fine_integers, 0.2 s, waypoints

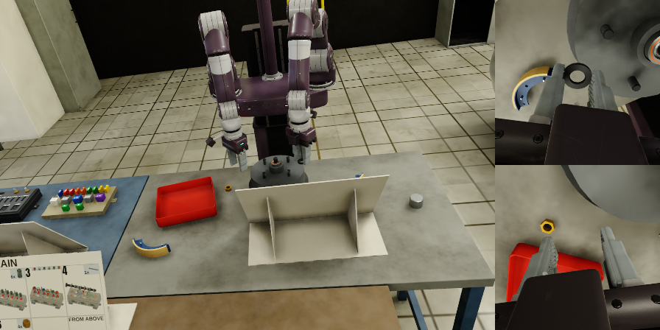R 359 -137 994, 1 -1 -100, 74 67 0, 51. L 397 98 1022, 0 -1 -100, -68 -73 1, 30. Base. Camera 1538 94 1773, -82 -14 -55, -7 99 -15
35894,-13661,99442,12726,28628,-109,5101,39732,9782,102245,29104,-11528,47,2988,0,0,0

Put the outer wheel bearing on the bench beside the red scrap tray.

37611,-9532,102442,13106,28490,-45,5101,40452,13842,99245,29222,-11500,8,64,11,74,8
